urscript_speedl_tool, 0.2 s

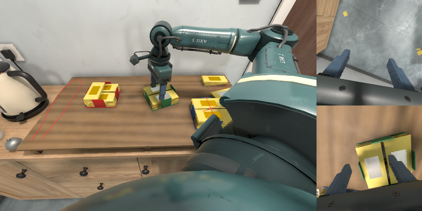R -3 336 422, -6 100 -2, -38 -1 92, 76. L -436 236 -208, 0 100 0, 26 0 -97, 76. Base. Head -45 45. Camera 1278, 0 71 71, 100 0 0

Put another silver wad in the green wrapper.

speedl(in_tool([-0.201, -0.036, -0.076, 0.00, -0.05, 0.15]), a=5) # right
rq_move(78) # right
speedl(in_tool([0.000, 0.000, 0.000, 0.00, 0.00, 0.00]), a=5) # left
rq_move(78) # left
set_base([0.000, 0.000, 0.00])
set_head([0.00, 0.00])
